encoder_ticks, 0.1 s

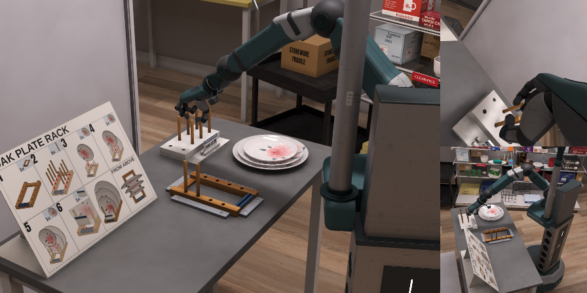R joints -60 39 90 8 -13, 391 587 133, 18 3 -98, 33 94 9, 11, tips 18 28 107, 18 66 108, 7 44 74. Torso joints 599. Base. Camera -1357 308 939, 89 10 -45, 11 -99 0
1366,2488,3073,2141,1899,11,18,28,107,18,66,108,7,44,74,599,0,0,2048

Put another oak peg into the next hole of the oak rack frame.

1396,2540,2996,2161,1886,11,18,28,107,18,66,108,7,44,74,599,0,0,2048
